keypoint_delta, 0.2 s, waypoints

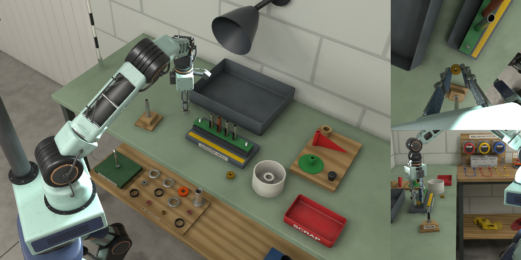R -48 1126 1223, 0 100 0, 9 0 -100, 29. Base. Camera 2025, -1 71 70, 100 1 0

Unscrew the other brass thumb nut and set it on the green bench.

R494530505518499490481499507 B500500500
